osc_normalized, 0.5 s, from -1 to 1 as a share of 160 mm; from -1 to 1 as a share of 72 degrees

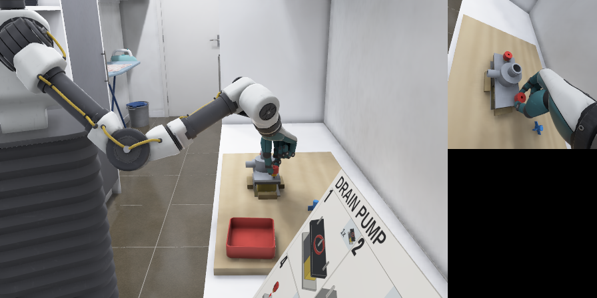R 567 -348 989, 0 0 -100, 83 55 0, 8, tips 15 31 124, 15 64 125, 7 44 66, -9 40 58, -21 41 53. Base. Camera 80 -1206 1390, 35 87 -33, 92 -38 -3

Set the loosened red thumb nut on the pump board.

[-0.085, -0.140, 0.078, 0.000, 0.000, 0.000, 1.00, 0.000, 0.000, 0.000, 0.000, 0.000, 0.000, 0.001, 0.007, -0.018, -0.006, 0.006, -0.009, -0.004, 0.011, -0.014, 0.000, 0.000, 0.000]
